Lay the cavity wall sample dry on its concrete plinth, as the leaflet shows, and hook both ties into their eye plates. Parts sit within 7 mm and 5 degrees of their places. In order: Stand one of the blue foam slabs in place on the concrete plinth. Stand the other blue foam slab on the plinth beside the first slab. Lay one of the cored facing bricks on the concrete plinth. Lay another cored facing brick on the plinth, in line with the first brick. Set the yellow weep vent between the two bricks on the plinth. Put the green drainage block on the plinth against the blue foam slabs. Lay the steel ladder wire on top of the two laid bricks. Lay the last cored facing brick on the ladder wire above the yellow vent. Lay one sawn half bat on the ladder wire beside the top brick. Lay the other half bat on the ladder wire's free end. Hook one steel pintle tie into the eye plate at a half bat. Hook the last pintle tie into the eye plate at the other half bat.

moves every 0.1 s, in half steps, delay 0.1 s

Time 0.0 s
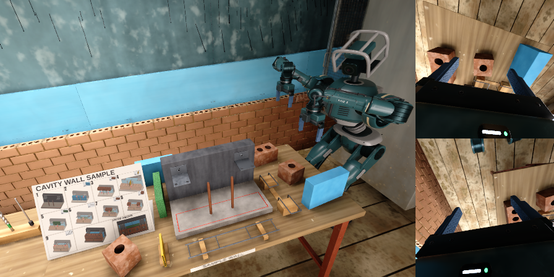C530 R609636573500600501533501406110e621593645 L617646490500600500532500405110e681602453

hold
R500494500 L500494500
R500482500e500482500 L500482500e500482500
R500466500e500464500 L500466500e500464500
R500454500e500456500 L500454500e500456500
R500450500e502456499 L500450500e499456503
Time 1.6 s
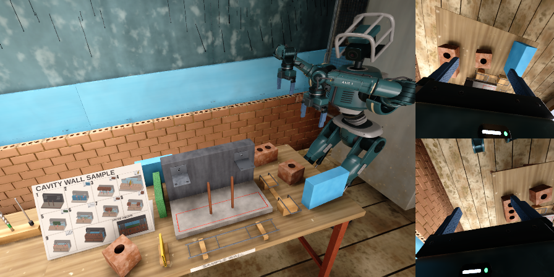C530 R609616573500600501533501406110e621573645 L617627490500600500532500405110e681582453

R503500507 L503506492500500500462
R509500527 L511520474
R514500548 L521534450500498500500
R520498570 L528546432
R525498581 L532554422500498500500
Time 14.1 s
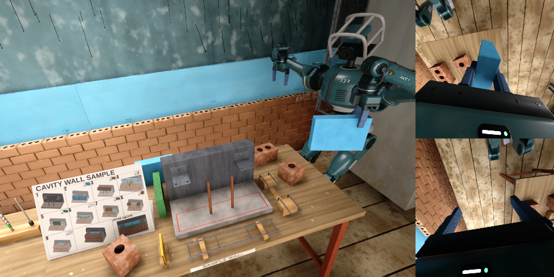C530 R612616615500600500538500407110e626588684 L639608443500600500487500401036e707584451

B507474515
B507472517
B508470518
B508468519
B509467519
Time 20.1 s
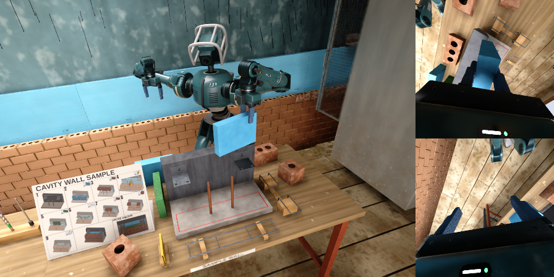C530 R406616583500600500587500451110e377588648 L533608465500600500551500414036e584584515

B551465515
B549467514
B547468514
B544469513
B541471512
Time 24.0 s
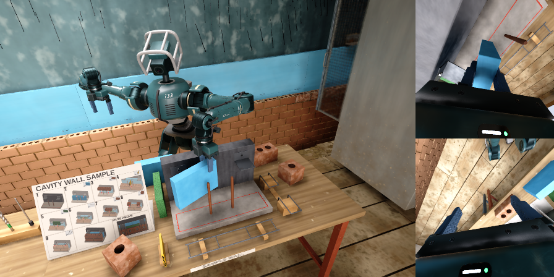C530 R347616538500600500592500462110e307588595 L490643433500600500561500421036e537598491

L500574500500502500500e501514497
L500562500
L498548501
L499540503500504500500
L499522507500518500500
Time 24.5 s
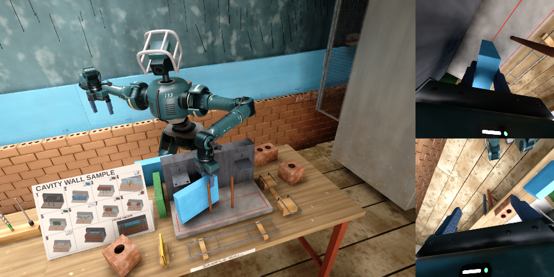C530 R347616538500600500592500462110e307588595 L490665433500600500561500420036e538603490

L495506515500530500500
L495500519500536500500
L495500519500536500500
L495500515502530499500
L496500512502524499500
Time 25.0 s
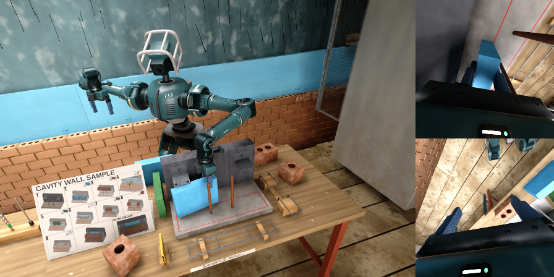C530 R347616538500600500592500462110e307588595 L489668437500600500537500407036e539604492

L499500507500516500500
hold
hold
L500500500
L500500500500498500526
hold
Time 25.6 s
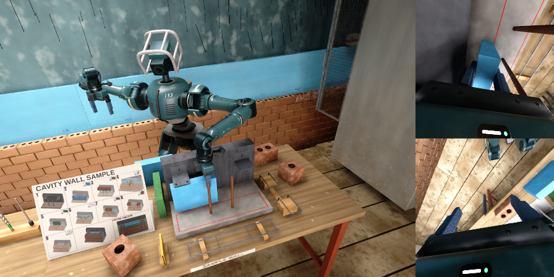C530 R347616538500600500592500462110e307588595 L488668439500600500526500403036e540605492

L500500500500500500500
hold
hold
hold
L500496500
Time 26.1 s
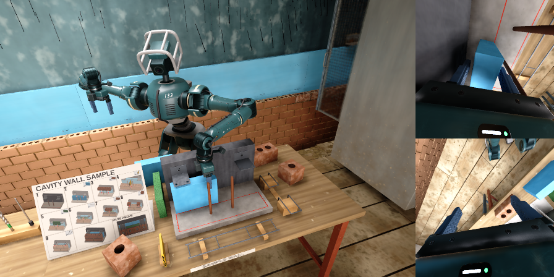C530 R347616538500600500592500462110e307588595 L488668439500600500526500403062e540605492

L500472500
L500444500e499480503
L500420500
L500406496502500499540
L498406484504500500540
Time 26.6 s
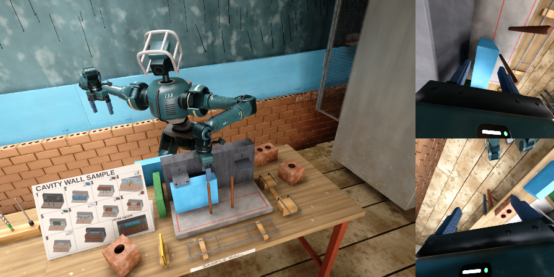C530 R347616538500600500592500462110e307588595 L488654439500600500526500403063e540601493

L495418467510500502540
L491454447517500504534
L488490429522500506500e419478445
L487508432520500507500
L489508448515500505500
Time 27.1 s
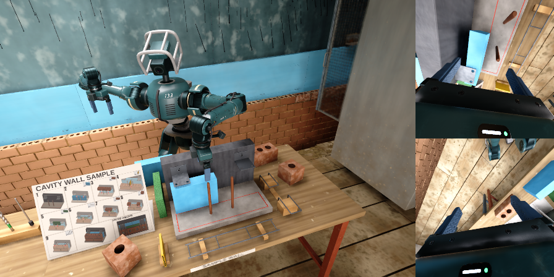C530 R347616538500600500592500462110e307588595 L487640427497599513526513404103e527594484

L491508458512500502500
L494510459510500502500
L493514462510500502500
L494542470510500502500
L495576478507500501500
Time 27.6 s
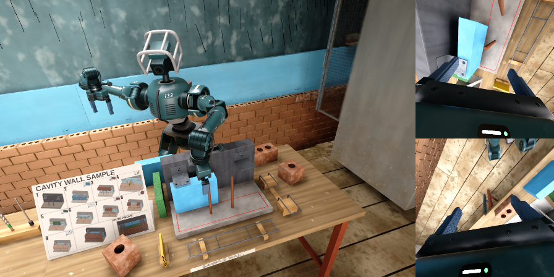C530 R347616538500600500592500462110e307588595 L484644414493596526525527407110e504597473

L497598488
L498602496
L501602502
L499600503
L498584510e513530499
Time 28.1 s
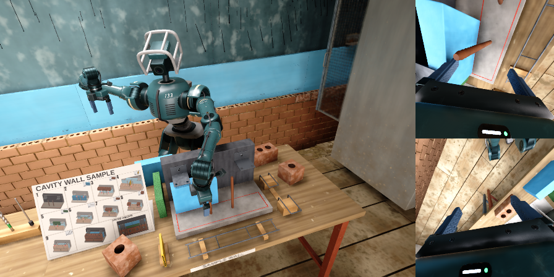C530 R347616538500600500592500462110e307588595 L483668412492595529525530408110e498611470

Re500500500 L496562517e528512506
L493534529
L490510539
L489498541
L489498537
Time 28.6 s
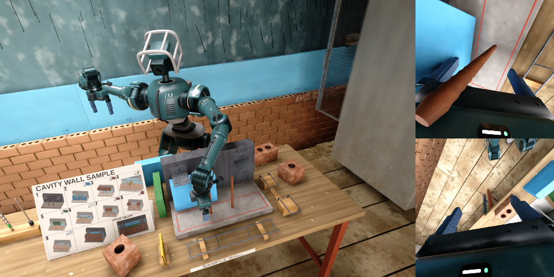C530 R347616538500600500592500462110e307588595 L481682420492596528525529408110e508614473

L492498523
hold
hold
hold
hold
L508500477
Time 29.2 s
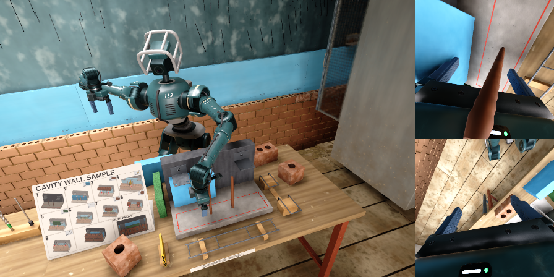C530 R347616538500600500592500462110e307588595 L480682424492596528525529408110e514612475

L513494458
L509466464
L507434480
L504410490
L500400496500500500462e494450500
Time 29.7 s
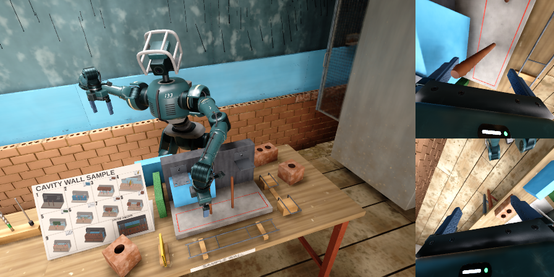C530 R347616538500600500592500462110e307588595 L482672416492596528525530408110e507611472

L499400503
L496404512
L489422535497500499500
L479438559495500498500
L473446572495500498500
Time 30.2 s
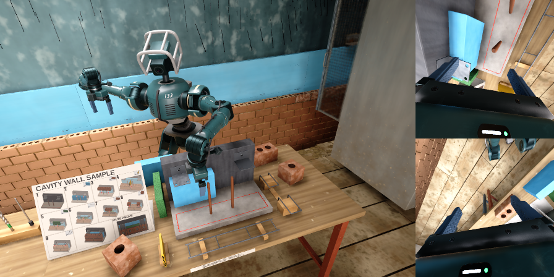C530 R347616538500600500592500462110e307588595 L480647421493596527525527407108e511599475

L471448577496500500500
L470448579496500500500e549476534
L471446581495500498500
L471446581495500498500
L470448579496500500500
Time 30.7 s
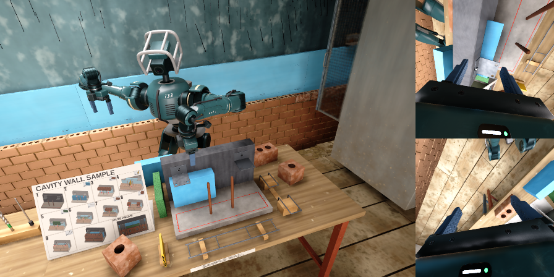C530 R347616538500600500592500462110e307588595 L472632443495598520525521406072e526592484

L466454581496500500500
L463460583493500499500
L457476585493500499500e505480511
L448496584493498499500e496478506
L443522576493498499500e486486497
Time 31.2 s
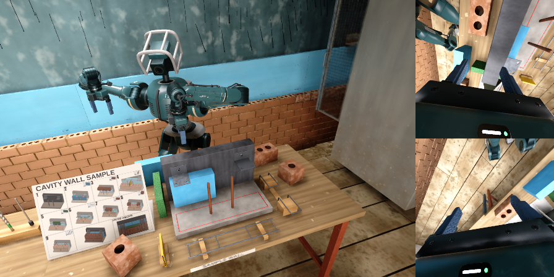C530 R347616538500600500592500462110e307588595 L462622466497599513526513404072e530587489

L441544566495500498500e480492489
L442562554496500500500e471496482
L443572545496500500500e465498478
L445578540496500500500e454500473
L444580538493500499500
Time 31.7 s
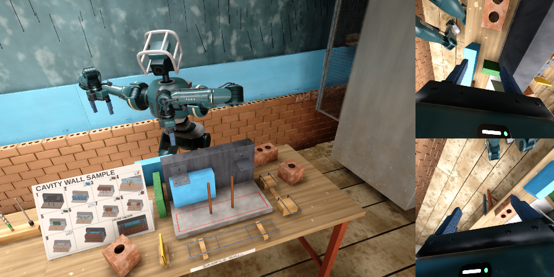C530 R347616538500600500592500462110e307588595 L447637482499600506527506404072e524585486

L447580539494500500500
L449576539496500500500
L457564531496500500500
L466548523
L482526514498500501500
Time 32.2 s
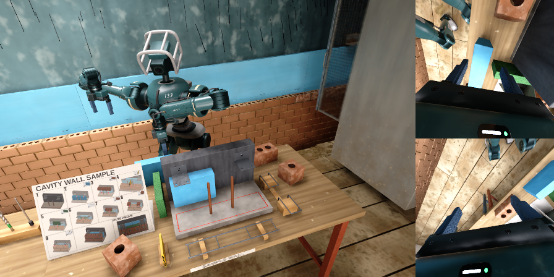C530 R347616538500600500592500462110e307588595 L434656492500600501527500404072e507586478

L493508505
hold
hold
hold
L503522501500502500500e499504498
L504542500500504500500e496512495
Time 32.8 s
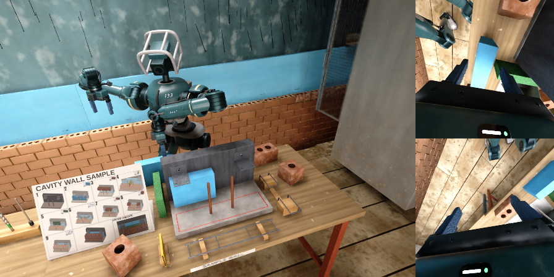C530 R347616538500600500592500462110e307588595 L433659493500600500527500404072e504587476

L502548499
L500546500
L501546502
L500542500
L500532500
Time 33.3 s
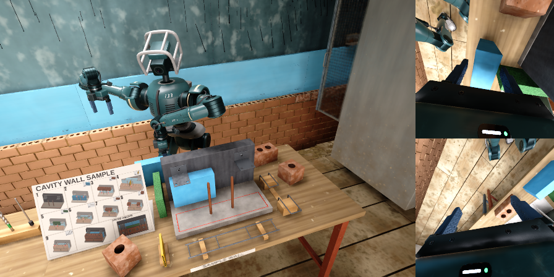C530 R347616538500600500592500462110e307588595 L433671493500600500525500403072e502592474

L500524500
L500512500
hold
hold
L500500500500500500460
L500500500500500500460
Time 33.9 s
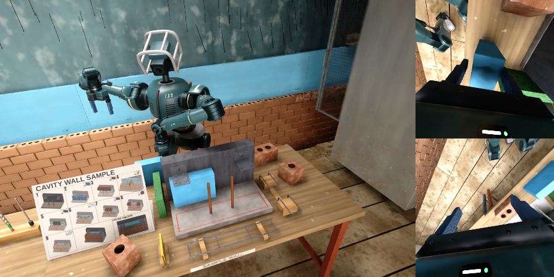C530 R347616538500600500592500462110e307588595 L433676493500600500525500403072e501595473

L500500500500500500460
hold
hold
hold
hold
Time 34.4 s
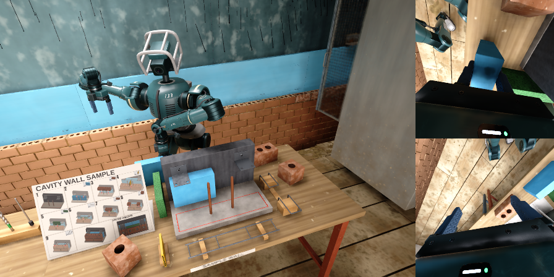C530 R347616538500600500592500462110e307588595 L433676493500600500525500403042e501595473

hold
hold
L500472500
L500440500e514466512
L500416500500500500495e518456516
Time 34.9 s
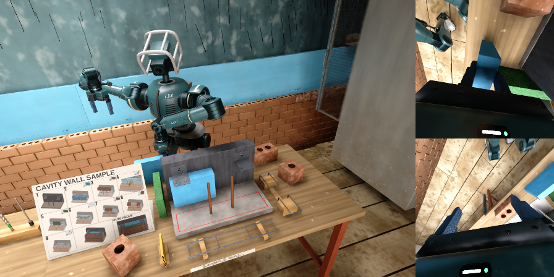C530 R347616538500600500592500462110e307588595 L433672493500600500525500403036e501594474

L500402500e521454519
L500396500e520454522
L500396500e518456523
L500396500e514460522
L501396502e509462522
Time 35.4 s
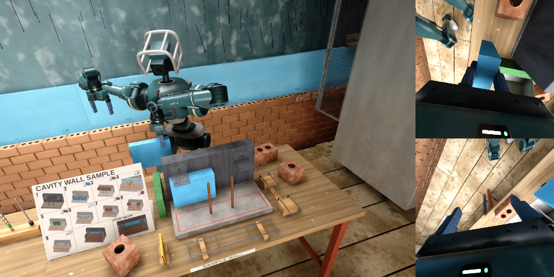C530 R347616538500600500592500462110e307588595 L433644493500600500525500403036e506581479

L501396502500498500500e507462523
L504398498500496500500e507466523
L516404487500484500500e516472524
L531412476500470500500e528478525
L545434468500460500500e538488523
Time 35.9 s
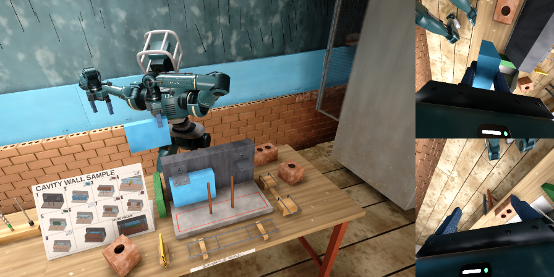C530 R347616538500600500592500462110e307588595 L436616491500600500534500406036e509572486

L552460463500454500500e543500521
L553478461500450500500e544508518
L556490462500450500500e541512515
L554496463500452500500e540514514
L553498461500452500500e538516514
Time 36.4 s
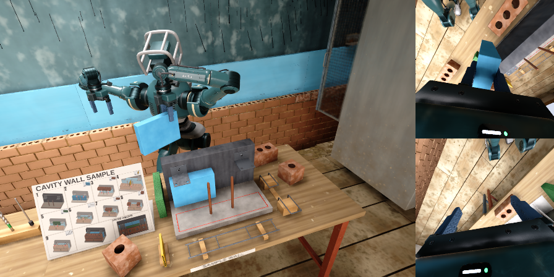C530 R347616538500600500592500462110e307588595 L450608481500600500572500430036e521572491

L553500461499450498500e534516514
L553500461499450498500e531518513
L554500463500452500500e531518513
L554500463500452500500e530516514
L554500463500450500500
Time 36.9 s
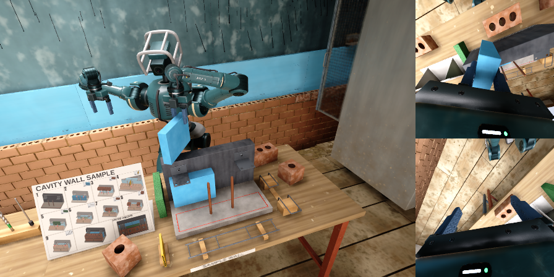C530 R347616538500600500592500462110e307588595 L465608470500600500596500471036e531577495

L553500461500450500500
L553500461499452498500
L554500463499452498500
L554500463498450501500
L554500463498450501500
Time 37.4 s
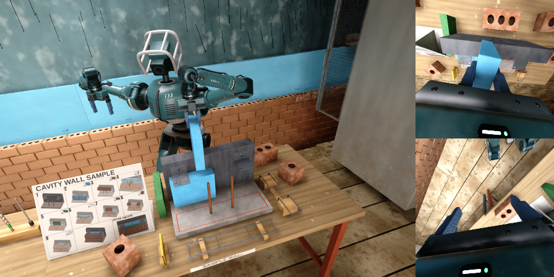C530 R347616538500600500592500462110e307588595 L478608460500600501599500514036e537581498

L554500463500452500500e510504509
L552500463499452498500
L552502463499452498500
L550504464500452500500
L548508465500450500500
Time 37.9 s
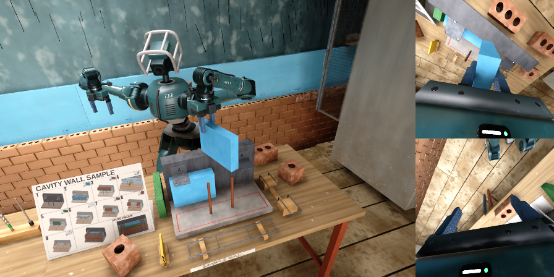C530 R347616538500600500592500462110e307588595 L495608449500600500578500562036e540584500

L545510468499450498500
L542514470499452498500
L539518473500452500500e506506504
L532526478500452500500e506506504
L523532482497452499500e508512503
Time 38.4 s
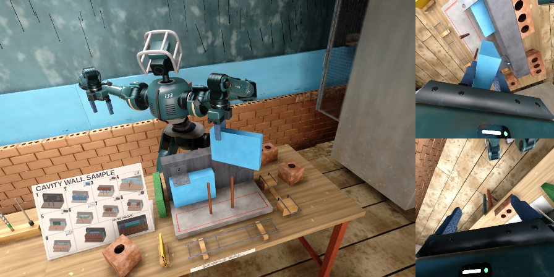C530 R347616538500600500592500462110e307588595 L506612440500600501541500591036e541586500

L512538488497458499500e510516502
L505538496500468500500
L502522499500482500500
hold
hold
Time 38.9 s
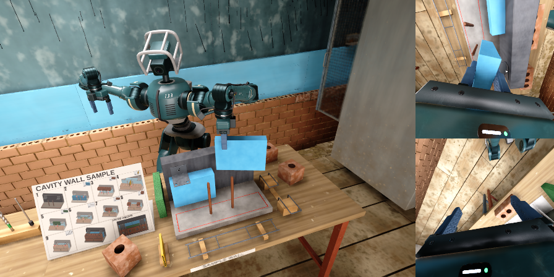C530 R347616538500600500592500462110e307588595 L509620438500600500512500599036e543590500

hold
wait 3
L496530502
L496560500
L497578499
L500584500
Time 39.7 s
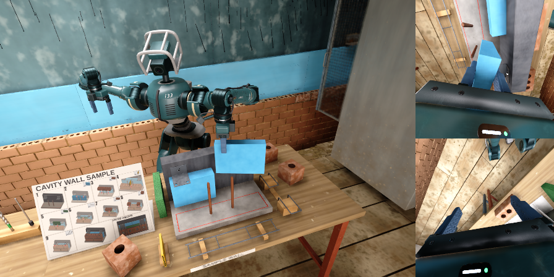C530 R347616538500600500592500462110e307588595 L508627438500600500513500599036e544593501

L500588500
L500588500
L500588500
L500586500
L500574500
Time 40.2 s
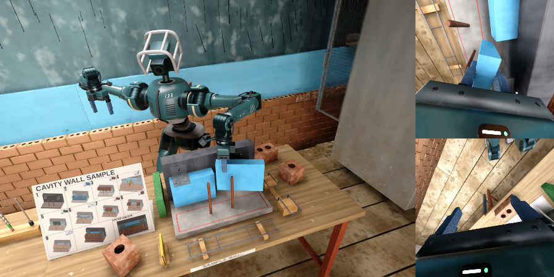C530 R347616538500600500592500462110e307588595 L508649438500600500513500599036e548601502

L500560500e501520497
L500548500e501520497
L501538502500496500500e502516499
L498520510500482500500
L495506515500470500500
